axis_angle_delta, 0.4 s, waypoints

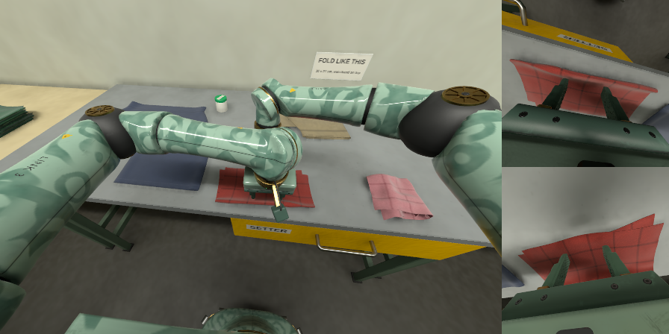R 533 2 880, -14 1 -99, 1 -100 -1, 62. L 433 -11 880, 21 0 -98, -1 100 -1, 62. Base. Head 6 49. Camera 184 8 1277, 66 6 -75, 10 -100 0

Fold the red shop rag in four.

right position: 0.1 -0.1 -2.5; rotation: 0.76 -0.61 -0.22 0.1
left position: -0.1 0.1 -2.4; rotation: -0.13 -0.93 -0.34 0.1
base: 0.0 0.0 0.0
